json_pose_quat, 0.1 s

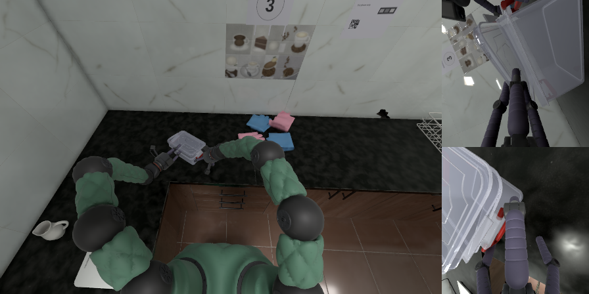R 645 139 900, 32 50 -81, 52 -81 -29, 91. L 658 270 983, 84 -54 -10, -8 5 -100, 22. Camera 52 6 1801, 61 3 -79, 4 -100 0
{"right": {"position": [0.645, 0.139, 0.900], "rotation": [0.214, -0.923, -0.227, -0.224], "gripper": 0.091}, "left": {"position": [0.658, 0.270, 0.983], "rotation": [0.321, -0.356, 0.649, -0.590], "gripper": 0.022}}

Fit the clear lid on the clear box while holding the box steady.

{"right": {"gripper": 0.089}, "left": {"rotation": [0.322, -0.356, 0.650, -0.589], "gripper": 0.034}}
